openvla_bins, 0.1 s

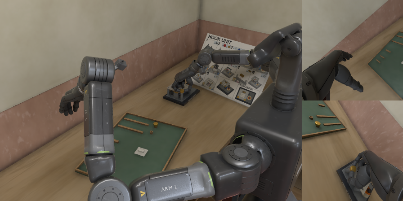R 161 -43 1479, 2 84 55, -100 -3 8, 8, tips 17 31 107, 18 63 107, 7 44 66, -10 41 58, -21 40 53. L -202 48 877, 1 84 55, 78 34 -53, 96, tips 15 12 123, 21 -106 124, 4 -106 125, -13 -107 122, -28 -104 102. Base. Camera 845, -1 -84 -55

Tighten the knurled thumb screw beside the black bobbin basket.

128 128 128 129 151 143 0 128 128 128 128 128 128 128 128 127 128 129 127 128 128 127 128 128 128 128 128 128 255 128 128 128 128 128 128 128 128 128 128 128 128 128 128 128 128 128 128
